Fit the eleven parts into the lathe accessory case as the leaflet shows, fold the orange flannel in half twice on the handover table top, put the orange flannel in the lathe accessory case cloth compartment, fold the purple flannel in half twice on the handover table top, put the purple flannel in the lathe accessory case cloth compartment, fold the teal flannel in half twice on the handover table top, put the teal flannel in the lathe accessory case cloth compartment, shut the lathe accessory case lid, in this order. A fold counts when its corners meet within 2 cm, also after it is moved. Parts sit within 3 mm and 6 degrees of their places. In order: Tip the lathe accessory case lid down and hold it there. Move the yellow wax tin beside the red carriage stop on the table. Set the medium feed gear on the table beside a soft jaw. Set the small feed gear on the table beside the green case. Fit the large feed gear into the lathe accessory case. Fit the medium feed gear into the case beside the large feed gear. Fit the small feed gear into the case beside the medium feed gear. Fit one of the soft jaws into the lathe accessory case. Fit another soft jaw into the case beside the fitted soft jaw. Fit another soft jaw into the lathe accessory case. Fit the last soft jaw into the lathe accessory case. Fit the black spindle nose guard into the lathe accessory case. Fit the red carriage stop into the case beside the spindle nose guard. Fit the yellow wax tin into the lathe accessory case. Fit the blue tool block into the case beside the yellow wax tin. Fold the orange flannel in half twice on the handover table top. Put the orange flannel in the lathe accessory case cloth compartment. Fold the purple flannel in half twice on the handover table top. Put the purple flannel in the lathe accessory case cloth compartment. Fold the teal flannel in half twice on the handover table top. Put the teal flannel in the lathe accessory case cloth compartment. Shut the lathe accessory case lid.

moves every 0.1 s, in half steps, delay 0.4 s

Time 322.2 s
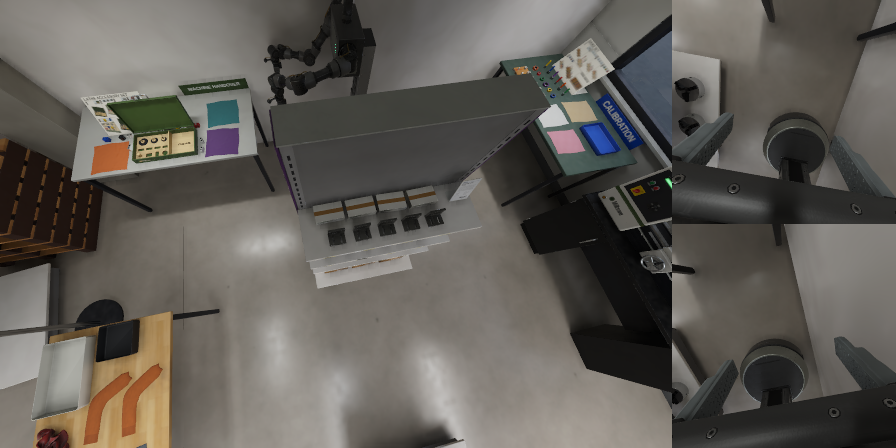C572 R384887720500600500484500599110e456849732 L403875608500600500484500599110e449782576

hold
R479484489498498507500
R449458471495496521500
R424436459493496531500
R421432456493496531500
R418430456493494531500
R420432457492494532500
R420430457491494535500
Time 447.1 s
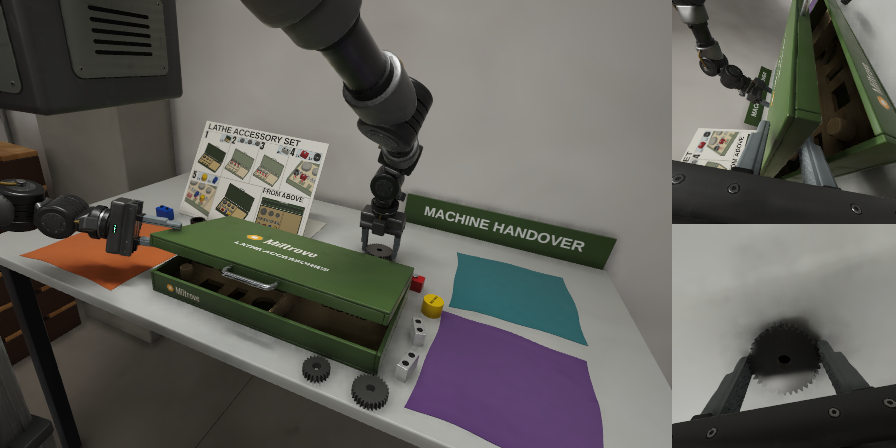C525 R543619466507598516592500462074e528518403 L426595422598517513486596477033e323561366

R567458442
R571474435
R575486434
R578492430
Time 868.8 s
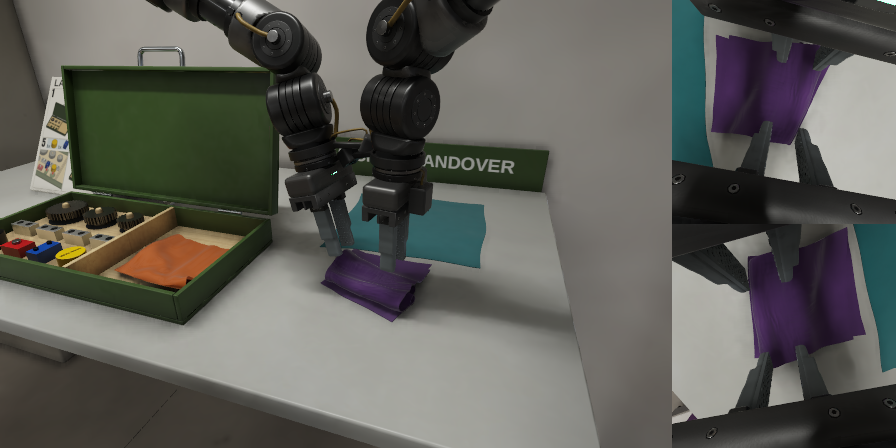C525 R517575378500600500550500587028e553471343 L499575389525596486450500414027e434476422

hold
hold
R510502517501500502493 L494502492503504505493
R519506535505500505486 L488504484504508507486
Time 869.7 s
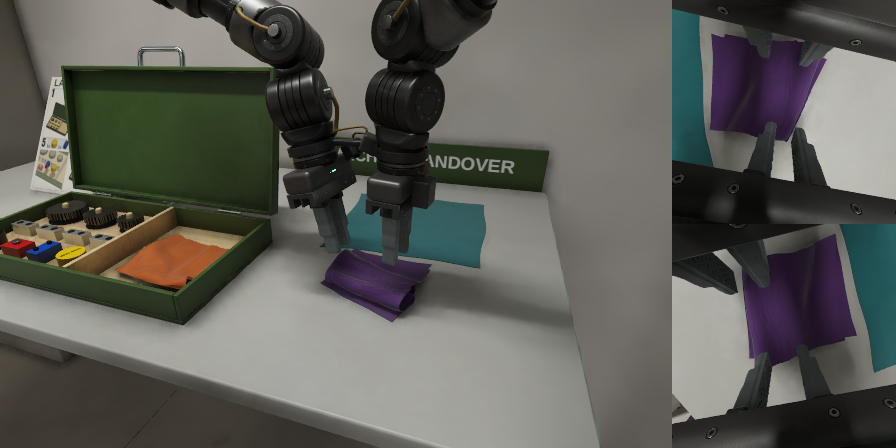C525 R519575382498600501550500587024e553471342 L498574387522597486447500415016e435476421

R512524522503500503497 L495520488509512511496
R508530515503500503500 L498526491509512511500
R507532512501500502495 L502526492509510511495
R507532510501500502500 L500526494509510511500
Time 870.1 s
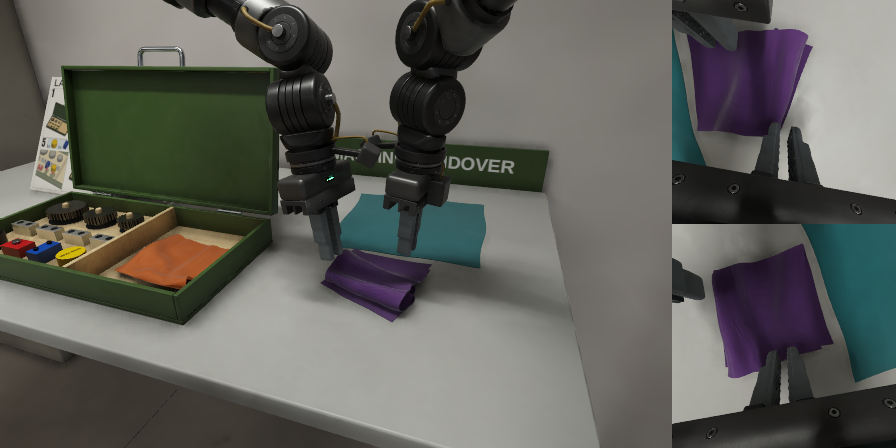C525 R524577390493600504550500586010e552472343 L495576384515598489441500420010e440476419

R503530511 L500524494509510511500
R502524507502500501500 L500524494506506508500
R501520504 L501522496505504505500
R502516501 L500520500
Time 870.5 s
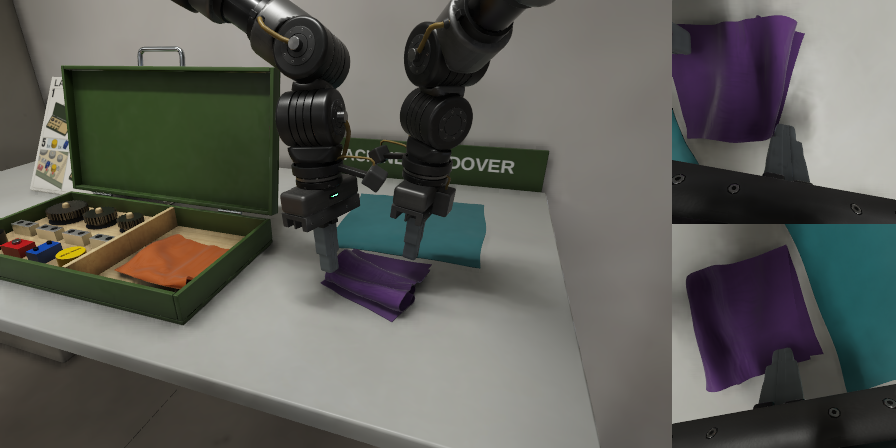C525 R526582394490599505550500587000e548476343 L495581382507600495434500425000e447478414

R500516500 L504518501502500501500
L503514503
L503508505
L504506507
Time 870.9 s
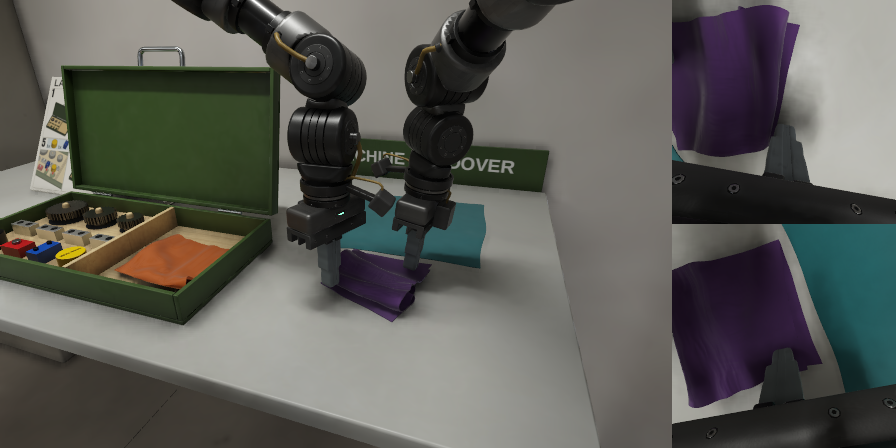C525 R527587395489599506550500587000e543480343 L495585381501600499431500428000e452480408

L504506507
L505506505
L503506505
hold
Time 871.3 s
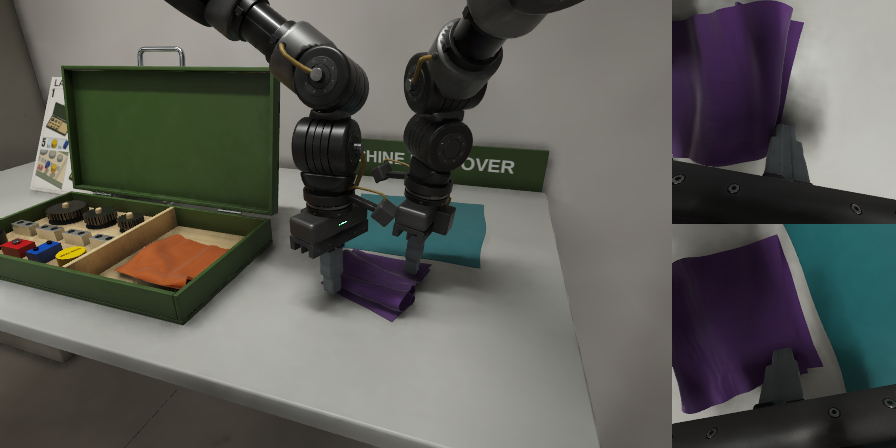C525 R527590395490599506550500587000e541482343 L495589381500600500431500428000e453482407

L499502502
hold
hold
L496502493
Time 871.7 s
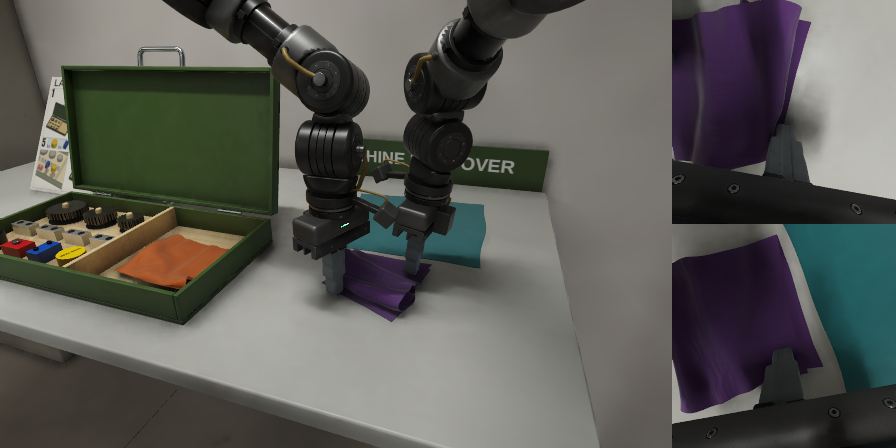C525 R527590395490599506550500587000e541482343 L496590383500600500431500428000e453483406

L492502485500498500500e502500499
L489502480500496500500
L489502480
L489502480499496502500
L489502480
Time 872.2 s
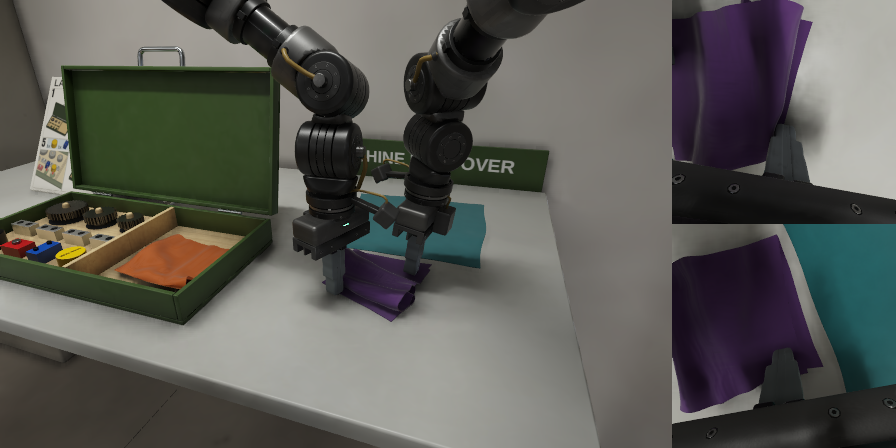C525 R527590395490599506550500587000e541482343 L496590382500600500431500428000e453483406

L489502480500496500500
L489502480
L487502480498496499500
L487502480
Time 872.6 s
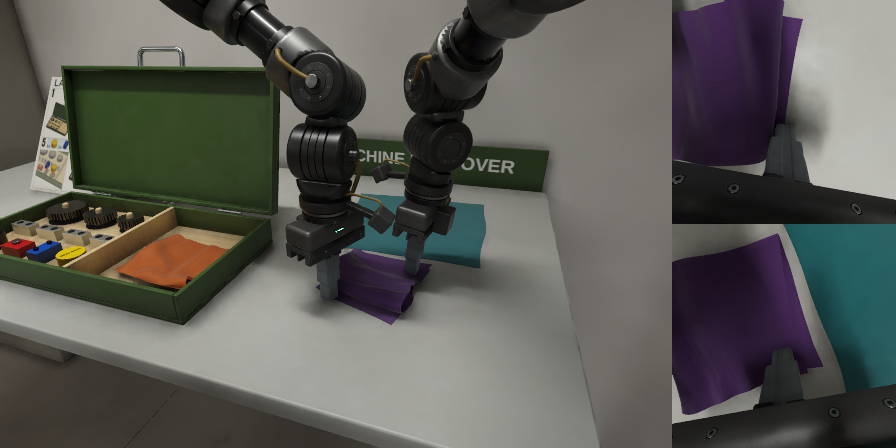C525 R527590395490599506550500587000e541482343 L494590379500600500432501426000e453483406

L487502480499496502500
L488502482
L493502488500498500500
hold
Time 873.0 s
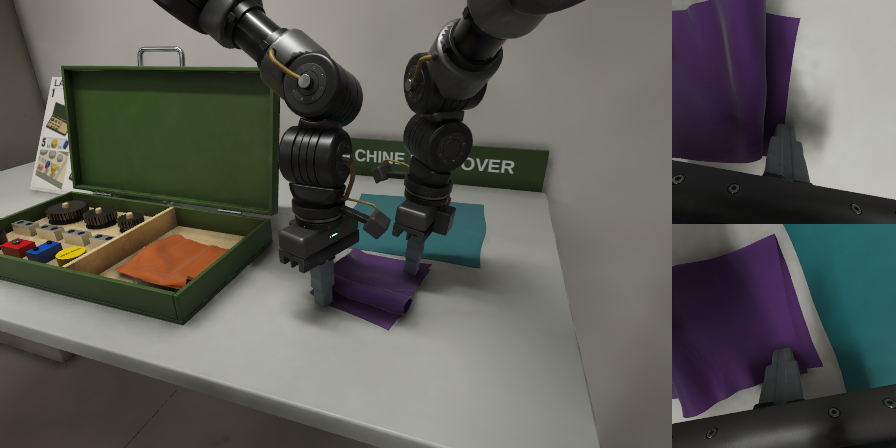C525 R527590395490599506550500587000e541482343 L492590375501600500434501425000e452484406

hold
hold
L494502490
L490502483499498502500
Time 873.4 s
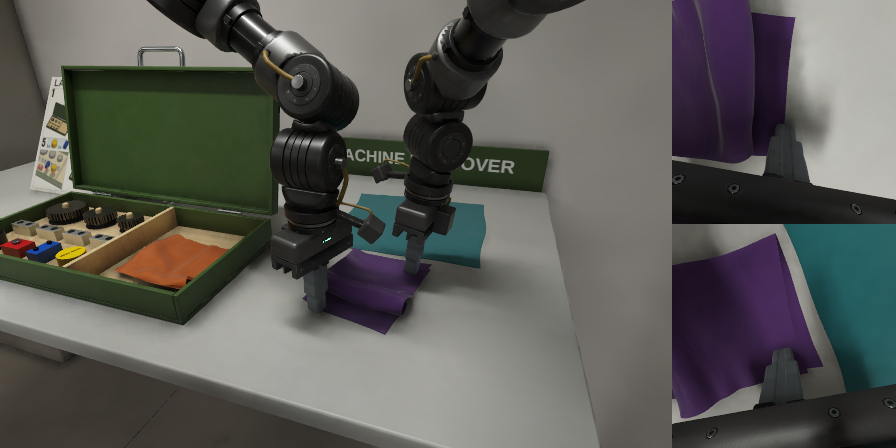C525 R527590395490599506550500587000e541482343 L490590372500600501435501424000e452486405

L488502478
L486502477498498499500
L484502475498498499500
L486502477
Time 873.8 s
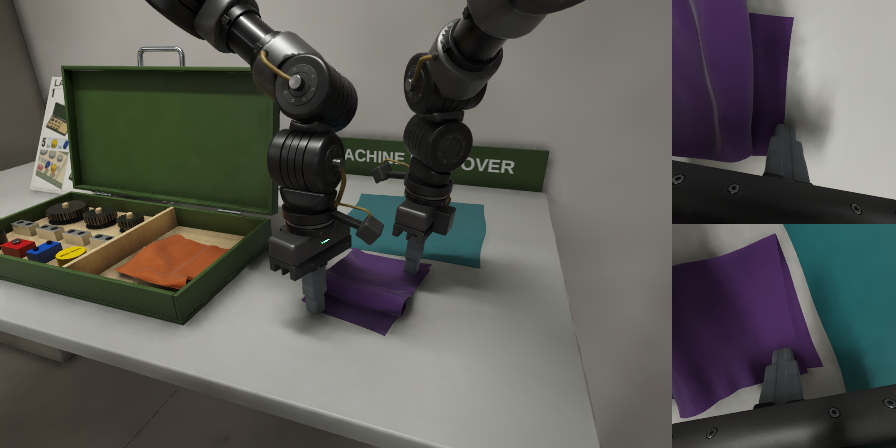C525 R527590395490599506550500587000e541482343 L489590371500600500436501424000e452486405

L486502475500498500500e506504493
L488502478e506504493
L488502476500498500500
L488502478499498502500
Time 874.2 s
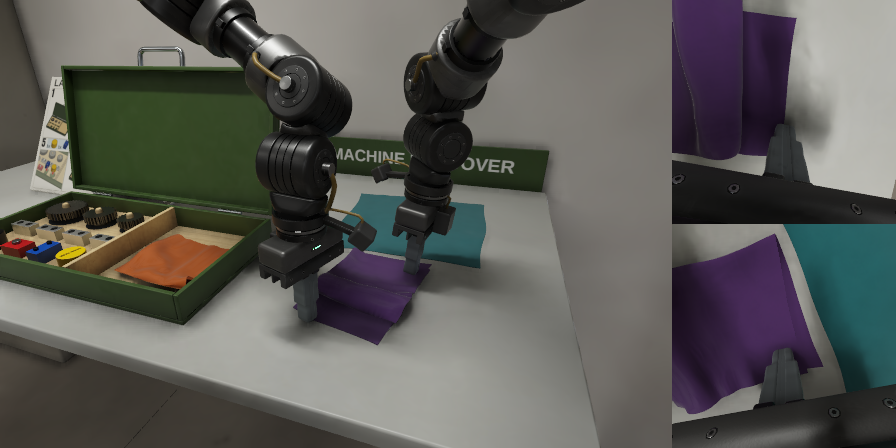C525 R527590395490599506550500587000e541482343 L486590366500600500437500423000e451487405

L486502475
L486502475498498499500
L486502475498496499500
L486502477
